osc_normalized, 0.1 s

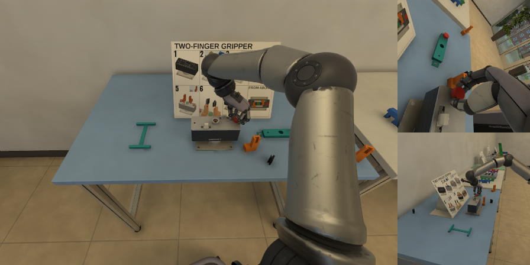R 489 -302 112, 0 0 -100, -74 -67 0, 18, tips 11 23 104, 20 54 105, 5 53 105, -9 36 47. Base. Head -20 49. Camera 125 -28 539, 62 -23 -75, -34 -94 0

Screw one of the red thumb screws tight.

[-0.001, 0.000, 0.003, -0.004, -0.004, -0.005, 0.93, 0.000, 0.000, 0.000, 0.000, 0.000, 0.000, 0.000, 0.000, 0.000, 0.000, 0.000, 0.000, 0.000, 0.000, 0.000, 0.000, 0.000]
